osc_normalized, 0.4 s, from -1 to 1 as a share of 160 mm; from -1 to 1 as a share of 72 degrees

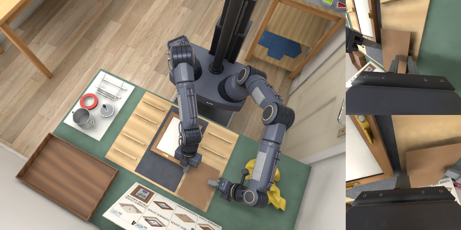R 600 110 23, 44 17 -88, 0 98 19, 0. L 602 244 37, 0 -63 -78, 0 78 -63, 24. Base. Camera 776 136 1113, -33 -17 -93, -46 89 0

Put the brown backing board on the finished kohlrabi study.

[0.000, 0.000, 0.000, 0.000, 0.000, 0.000, 0.99, 0.000, -0.038, 0.187, -0.211, 0.002, 0.001, 0.56, 0.000, 0.000, 0.000]
